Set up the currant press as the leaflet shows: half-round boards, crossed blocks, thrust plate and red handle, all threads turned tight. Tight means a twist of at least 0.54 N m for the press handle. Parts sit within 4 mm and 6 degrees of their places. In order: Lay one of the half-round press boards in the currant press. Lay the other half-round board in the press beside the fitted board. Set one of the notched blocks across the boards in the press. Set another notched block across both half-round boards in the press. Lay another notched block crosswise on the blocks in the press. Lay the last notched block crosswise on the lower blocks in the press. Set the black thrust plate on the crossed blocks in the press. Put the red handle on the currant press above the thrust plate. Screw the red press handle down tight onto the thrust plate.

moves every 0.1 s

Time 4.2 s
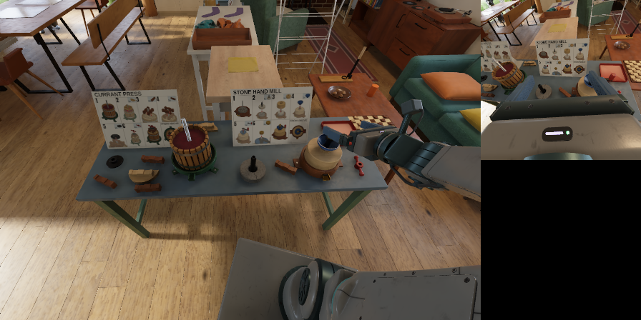C552 R573595354474541587596505527110e548519244 E515552

hold
B500500502
B500500508
B500500516
B500500525
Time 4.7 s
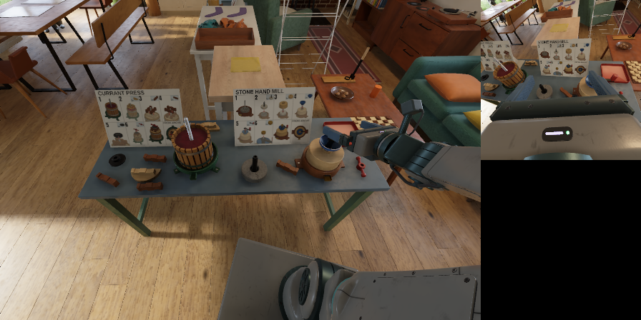C552 R573595354474541587596505527110e548519244 E515552

B500500533
R499500500 B500500540
B500500546
B500500552
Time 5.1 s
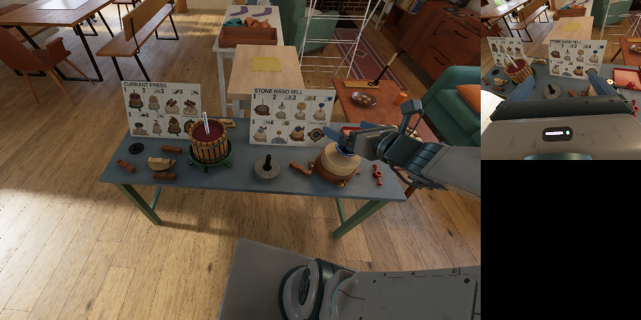C552 R573595354474541587596505527110e548519244 E515552

B500500558
B500500564
B500500569
B500500573
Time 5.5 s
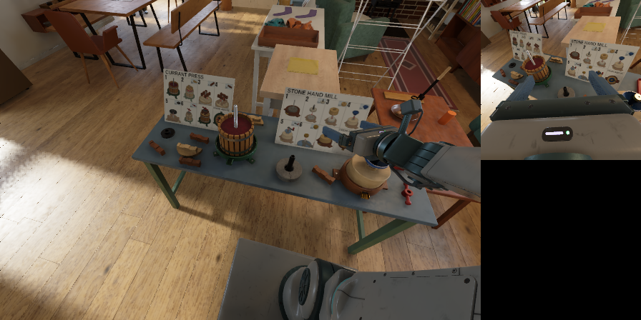C552 R573595354474541587596505527110e548519244 E515552

R499500500 B500500576
B500500580
B500500582
B500500584
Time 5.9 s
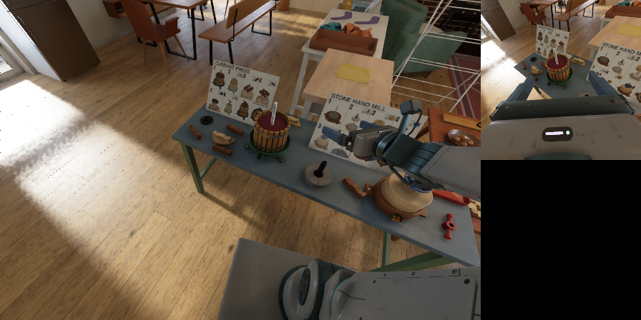C552 R573595354474541587596505527110e548519243 E515552

B500500584
B500500585
B500500584
B500500582
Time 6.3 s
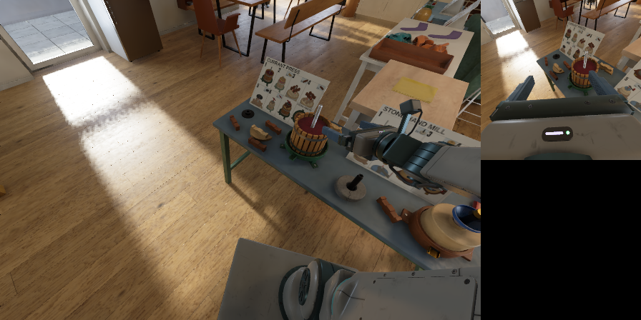C552 R573595354474541587596505527110e548519243 E515552

B500500579
B500500576
B500500573
B500500568
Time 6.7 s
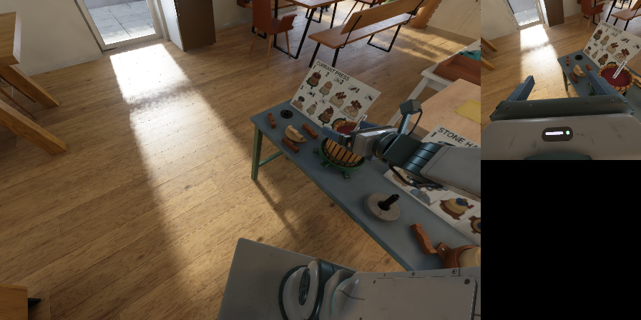C552 R573595354474541587596505527110e548519243 E515552

B500500563
R501500500 B500500557
B500500551
B500500543
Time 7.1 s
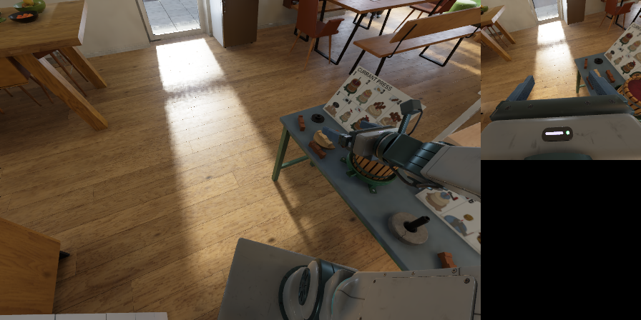C552 R573595354474541587596505527110e548519244 E515552

B500500536
B500500529
B500500522
R501500500 B500500515
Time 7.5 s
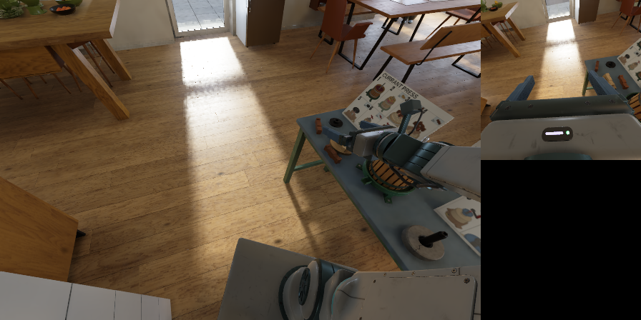C552 R573595354474541587596505527110e548519244 E515552

hold
B502500497
B506500487
B511500476
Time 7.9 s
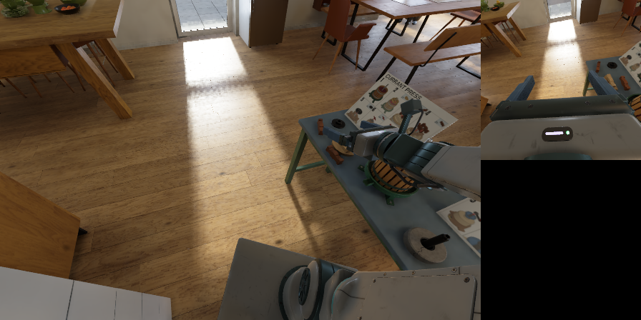C552 R573595354474541587596505527110e548519244 E515552

R501500501 B516499466
B520499457
R501500500 B524499450
R501500500 B528498443
